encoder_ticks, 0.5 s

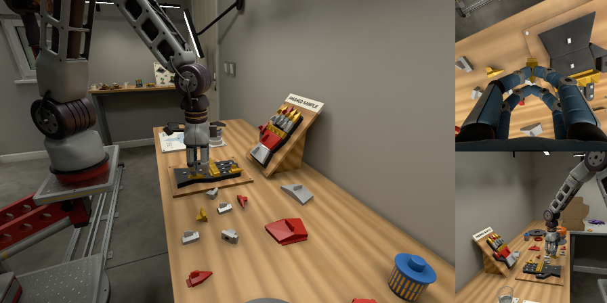R joints 36 19 123 -1 38 -105, 644 -258 91, 0 -1 -100, 35 94 -1, 0, tips 18 -5 146, 18 10 147, -18 4 145, -18 -5 145. Torso joints 393. Base. Camera 519 -801 409, 33 84 -43, 93 -36 0
2454,2260,3447,2040,2484,857,0,18,-5,146,18,10,147,-18,4,145,-18,-5,145,393,0,0,2048

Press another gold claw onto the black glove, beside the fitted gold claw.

2307,2347,3289,2049,2553,824,0,18,26,125,18,-34,112,-18,-35,113,-18,34,114,393,0,0,2048
